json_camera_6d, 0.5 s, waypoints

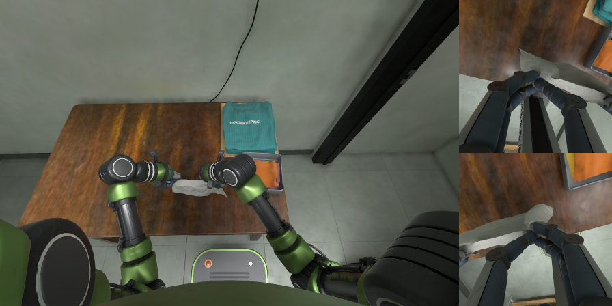R -60 106 772, -7 34 94, 97 25 -2, 0, tips 0 -7 146, 12 6 147, -12 4 147. L -216 105 772, 7 34 94, 97 -24 2, 0, tips 0 7 145, 12 -5 147, -12 -4 147. Base. Head 0 60. Camera 1005, 0 -50 -87
{"right": {"position": [-0.060, 0.106, 0.772], "rotation": [0.240, -0.907, 0.347, 0.968, 0.249, -0.019], "gripper": 0.000, "thumb": [0.000, -0.007, 0.146], "index": [0.012, 0.006, 0.147], "middle": [-0.012, 0.004, 0.147]}, "left": {"position": [-0.216, 0.105, 0.772], "rotation": [-0.233, -0.910, 0.343, 0.970, -0.241, 0.018], "gripper": 0.000, "thumb": [0.000, 0.007, 0.145], "index": [0.012, -0.005, 0.147], "middle": [-0.012, -0.004, 0.147]}, "base": [0.000, 0.000, 0.000], "head": [-0.001, 1.049]}

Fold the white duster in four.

{"right": {"position": [-0.060, 0.120, 0.753], "rotation": [0.241, -0.905, 0.350, 0.968, 0.250, -0.020], "gripper": 0.000, "thumb": [0.000, 0.006, 0.140], "index": [0.012, -0.004, 0.143], "middle": [-0.012, -0.005, 0.143]}, "left": {"position": [-0.216, 0.119, 0.752], "rotation": [-0.238, -0.906, 0.349, 0.969, -0.247, 0.017], "gripper": 0.000, "thumb": [0.000, -0.005, 0.140], "index": [0.012, 0.004, 0.143], "middle": [-0.012, 0.006, 0.142]}, "base": [0.000, 0.001, 0.000], "head": [0.002, 1.049]}
